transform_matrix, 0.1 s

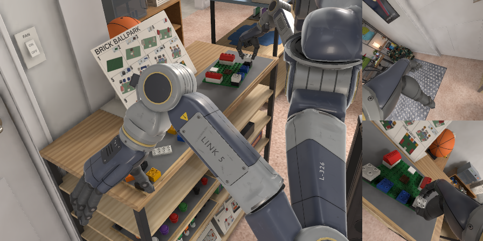R 296 -607 63, 0 0 -100, 99 -14 0, 26, tips 16 24 124, 23 66 125, 6 65 125, -11 43 56, -22 42 51. L 401 410 296, 0 0 -100, -82 -57 0, 96, tips 15 12 123, 21 -106 124, 4 -106 125, -13 -107 122, -28 -104 102. Base. Camera 144 747 755, 27 -75 -60, -96 -28 -9
right matrix: 0.140 0.990 0.001 0.296 0.990 -0.140 -0.002 -0.607 -0.002 0.001 -1.000 0.063; gripper: 0.026; thumb: 0.016 0.024 0.124; index: 0.023 0.066 0.125; middle: 0.006 0.065 0.125; ring: -0.011 0.043 0.056; little: -0.022 0.042 0.051
left matrix: 0.565 -0.825 0.003 0.401 -0.825 -0.565 0.000 0.410 0.002 -0.003 -1.000 0.296; gripper: 0.096; thumb: 0.015 0.012 0.123; index: 0.021 -0.106 0.124; middle: 0.004 -0.106 0.125; ring: -0.013 -0.107 0.122; little: -0.028 -0.104 0.102
base: 0.000 0.000 0.000

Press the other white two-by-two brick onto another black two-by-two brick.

right matrix: 0.149 0.989 0.000 0.297 0.989 -0.149 -0.002 -0.607 -0.002 0.000 -1.000 0.060; gripper: 0.011; thumb: 0.018 0.049 0.116; index: 0.022 0.054 0.122; middle: 0.006 0.053 0.121; ring: -0.010 0.043 0.056; little: -0.021 0.041 0.052
left matrix: 0.565 -0.825 0.002 0.401 -0.825 -0.565 0.000 0.410 0.002 -0.002 -1.000 0.296
